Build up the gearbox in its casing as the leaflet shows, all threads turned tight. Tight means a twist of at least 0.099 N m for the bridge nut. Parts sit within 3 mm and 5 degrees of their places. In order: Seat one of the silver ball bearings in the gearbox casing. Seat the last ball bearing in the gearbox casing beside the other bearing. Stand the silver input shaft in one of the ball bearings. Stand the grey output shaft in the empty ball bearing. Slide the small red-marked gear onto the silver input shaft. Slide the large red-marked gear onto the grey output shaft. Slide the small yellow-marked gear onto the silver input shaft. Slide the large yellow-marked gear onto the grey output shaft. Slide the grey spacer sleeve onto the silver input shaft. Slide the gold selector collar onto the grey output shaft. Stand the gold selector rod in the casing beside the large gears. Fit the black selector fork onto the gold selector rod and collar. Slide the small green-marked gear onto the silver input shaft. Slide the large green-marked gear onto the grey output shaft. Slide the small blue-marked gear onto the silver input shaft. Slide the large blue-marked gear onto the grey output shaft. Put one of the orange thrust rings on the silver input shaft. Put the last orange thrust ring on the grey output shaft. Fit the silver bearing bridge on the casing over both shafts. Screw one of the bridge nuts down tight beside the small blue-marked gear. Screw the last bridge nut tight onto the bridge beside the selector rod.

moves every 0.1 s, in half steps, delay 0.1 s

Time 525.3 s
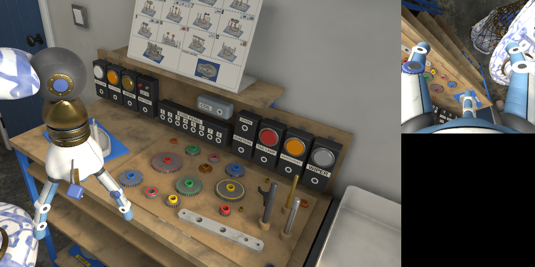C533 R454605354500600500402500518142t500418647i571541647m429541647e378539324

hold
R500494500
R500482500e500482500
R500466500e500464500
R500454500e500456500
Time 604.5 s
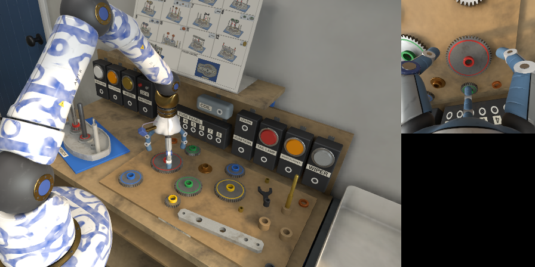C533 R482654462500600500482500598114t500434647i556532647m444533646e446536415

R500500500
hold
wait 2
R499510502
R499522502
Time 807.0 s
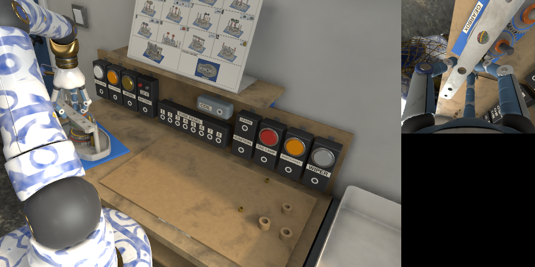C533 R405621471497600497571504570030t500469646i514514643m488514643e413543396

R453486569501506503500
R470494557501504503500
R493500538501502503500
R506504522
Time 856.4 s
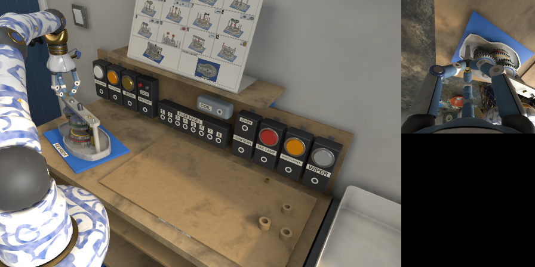C533 R387628510500600500569500427012t500486647i511505646m486507647e391561429

R500500500500410500500t500498499i503502500m497502499
R501498498500396500500t500497500i503502500m497502500
R501498498500394500500m499501500
R500498500500396500500
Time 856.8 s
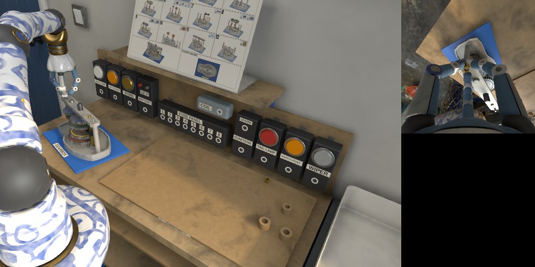C533 R387628510501600500598499482018t500483647i514507646m484509646e393560429

R500500500500396500500
R500500500500394500500i501501501
R500500500500396500500
R500498500500396500500e506496500
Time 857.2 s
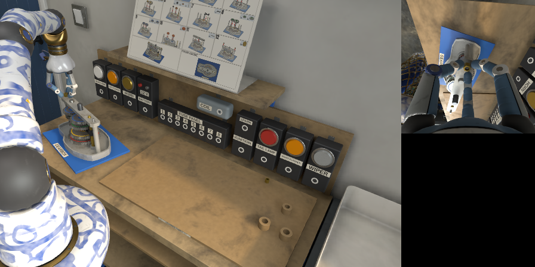C533 R387629510501600500576499565019t500482647i515508646m484509646e396558429

R501498498500394500500i501501500
R501500498500394500500
R502500501500396500500t500499500
R500500500500396500500
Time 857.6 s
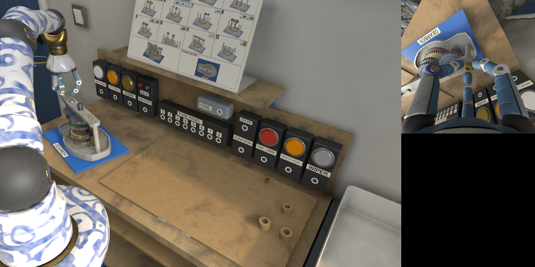C533 R387628510500600501516499599020t500482647i516509646m484509646e398557429

R498500499500396500500
R500498500500394500500
R502498501500394500500
R500500500500394500500
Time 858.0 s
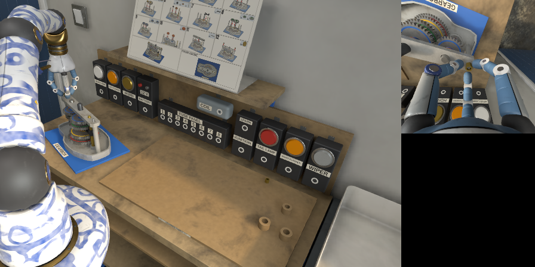C533 R387628510500600500441499581021t500482647i516509646m484509646e401556430

R499500497500396500500e506500502
R501500498500394500500
R500500500501396498500
R500498500501394498500
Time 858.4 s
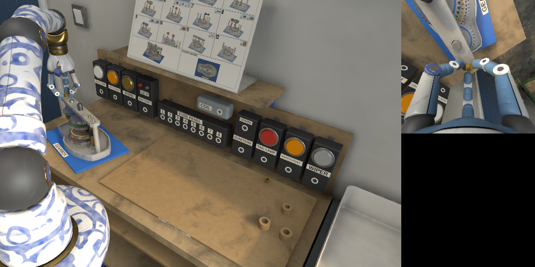C533 R387628510500600500401500515021t500481647i516509646m484509646e403556430

R500500500500396500500
R500500500500394500500
R500500500500396500500
R500498500500394500500
